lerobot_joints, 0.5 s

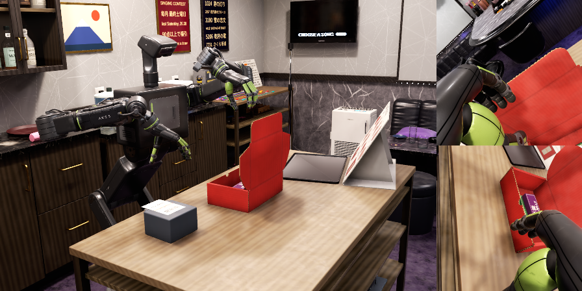R joints 92 78 -79 124 108 -66 -16, 371 -234 154, 0 -1 -100, 47 88 -1, 96, tips 16 -14 122, 21 108 123, 4 111 123, -13 113 119, -29 110 99. L joints 109 4 -75 80 54 -101 74, 553 -39 331, 25 5 -97, -96 -13 -26, 40, tips 15 -19 124, 21 -74 125, 4 -74 126, -12 -75 122, -27 -78 109. Torso joints 348. Base. Camera 1537 -1261 592, -65 72 -25, 75 67 -3
{"right_j1.pos": 92.4, "right_j2.pos": 78.2, "right_j3.pos": -78.9, "right_j4.pos": 124.3, "right_j5.pos": 107.7, "right_j6.pos": -65.6, "right_j7.pos": -16.3, "right_grip.pos": 100, "right_thumb_x.pos": 16.4, "right_thumb_y.pos": -13.8, "right_thumb_z.pos": 122.3, "right_index_x.pos": 20.7, "right_index_y.pos": 107.9, "right_index_z.pos": 123.3, "right_middle_x.pos": 3.8, "right_middle_y.pos": 110.7, "right_middle_z.pos": 123.4, "right_ring_x.pos": -13.1, "right_ring_y.pos": 113.2, "right_ring_z.pos": 119.0, "right_little_x.pos": -28.8, "right_little_y.pos": 109.7, "right_little_z.pos": 98.6, "left_j1.pos": 109.2, "left_j2.pos": 4.4, "left_j3.pos": -75.0, "left_j4.pos": 80.2, "left_j5.pos": 53.7, "left_j6.pos": -101.0, "left_j7.pos": 74.0, "left_grip.pos": 42, "left_thumb_x.pos": 15.0, "left_thumb_y.pos": -19.4, "left_thumb_z.pos": 124.4, "left_index_x.pos": 21.3, "left_index_y.pos": -74.3, "left_index_z.pos": 125.3, "left_middle_x.pos": 4.1, "left_middle_y.pos": -74.3, "left_middle_z.pos": 125.6, "left_ring_x.pos": -12.4, "left_ring_y.pos": -74.8, "left_ring_z.pos": 121.8, "left_little_x.pos": -27.1, "left_little_y.pos": -77.5, "left_little_z.pos": 109.2, "t1.pos": 347.6, "forward.pos": 0.0, "left.pos": 0.0, "turn_left.pos": 0.0}

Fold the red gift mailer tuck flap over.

{"right_j1.pos": 92.4, "right_j2.pos": 78.1, "right_j3.pos": -78.9, "right_j4.pos": 124.3, "right_j5.pos": 107.7, "right_j6.pos": -65.6, "right_j7.pos": -16.4, "right_grip.pos": 100, "right_thumb_x.pos": 15.5, "right_thumb_y.pos": -12.0, "right_thumb_z.pos": 123.4, "right_index_x.pos": 20.7, "right_index_y.pos": 106.3, "right_index_z.pos": 124.6, "right_middle_x.pos": 3.8, "right_middle_y.pos": 106.2, "right_middle_z.pos": 125.0, "right_ring_x.pos": -12.9, "right_ring_y.pos": 106.7, "right_ring_z.pos": 121.4, "right_little_x.pos": -28.1, "right_little_y.pos": 104.1, "right_little_z.pos": 102.5, "left_j1.pos": 108.6, "left_j2.pos": 4.0, "left_j3.pos": -75.3, "left_j4.pos": 75.7, "left_j5.pos": 52.9, "left_j6.pos": -97.4, "left_j7.pos": 70.2, "left_grip.pos": 42, "left_thumb_x.pos": 15.0, "left_thumb_y.pos": -19.1, "left_thumb_z.pos": 124.4, "left_index_x.pos": 21.6, "left_index_y.pos": -74.4, "left_index_z.pos": 125.4, "left_middle_x.pos": 4.1, "left_middle_y.pos": -73.4, "left_middle_z.pos": 125.1, "left_ring_x.pos": -12.4, "left_ring_y.pos": -75.2, "left_ring_z.pos": 121.8, "left_little_x.pos": -27.2, "left_little_y.pos": -77.3, "left_little_z.pos": 109.2, "t1.pos": 347.6, "forward.pos": 0.0, "left.pos": 0.0, "turn_left.pos": 0.0}
